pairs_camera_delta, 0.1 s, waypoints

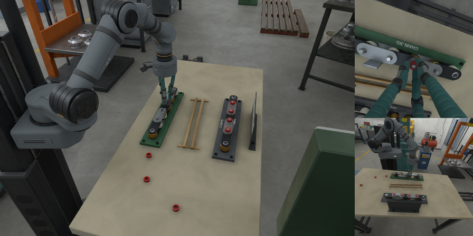R -50 -83 1165, 1 79 62, -71 -43 56, 20. Base. Camera 1581, -1 -78 -62

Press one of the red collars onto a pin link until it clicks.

position x=+0 y=-1 z=-1 rotation rx=-0.1 ry=-0.1 rz=+0.1 grip=-8 | base forward=+0 left=+0 turn_left=+0.0
